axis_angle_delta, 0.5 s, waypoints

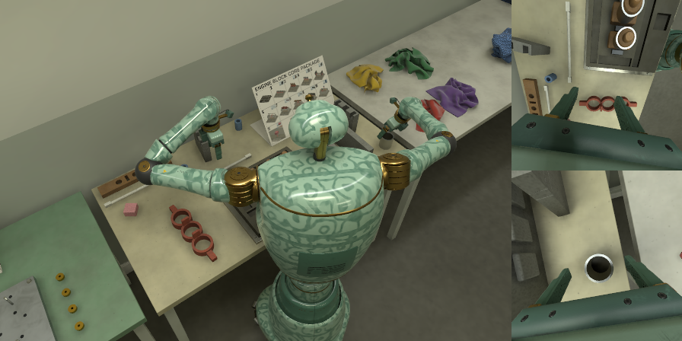R 570 -456 890, 29 17 -94, 49 -87 -1, 98. L 349 328 1107, 1 0 -100, -93 -36 -1, 66. Base. Camera -735 226 2221, 65 -3 -76, -9 -99 -4

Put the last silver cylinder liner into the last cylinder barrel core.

right position: 0.1 0.0 -4.4; rotation: -0.26 -0.97 -0.03 0.8
left position: 0.0 0.0 0.0
base: 0.0 0.0 0.0
